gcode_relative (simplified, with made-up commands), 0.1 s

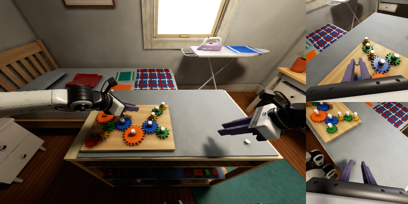R 360 -339 102, 38 29 -88, 60 -80 0, 35. L 529 49 103, 46 -53 -71, -75 -66 0, 19. Base. Camera 152 -9 489, 73 -8 -68, -10 -99 0

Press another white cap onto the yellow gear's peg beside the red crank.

T1 G91 G1 X-4.4 Y-22.4 Z-6.2 A0.0 B0.2 C-1.7 S34.5
T2 G91 G1 X-13.4 Y19.1 Z-0.1 A0.0 B0.1 C-0.8 S0.0
